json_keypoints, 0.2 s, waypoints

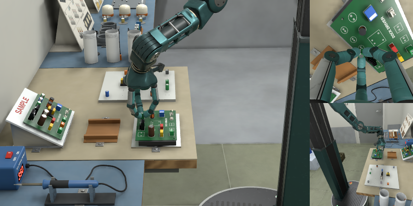R 395 281 46, 0 0 -100, -48 88 0, 7, tips 0 -12 152, 10 6 152, -11 6 152. Base. Camera 115 1656 749, 15 -89 -43, -99 -16 -2
{"arm": {"points": [394.9, 281.4, 166.3, 401.3, 269.1, 46.3, 388.3, 293.1, 46.3], "thumb": [0.0, -11.8, 151.9], "index": [10.0, 5.8, 152.0], "middle": [-10.8, 6.2, 152.0]}, "base": [0.0, 0.0, 0.000]}

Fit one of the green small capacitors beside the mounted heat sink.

{"arm": {"points": [394.9, 280.8, 163.8, 399.5, 272.4, 43.8, 390.1, 290.1, 43.8], "thumb": [0.0, -1.7, 146.8], "index": [-2.0, -1.2, 145.0], "middle": [2.4, -1.3, 144.6]}, "base": [0.0, 0.0, -0.001]}
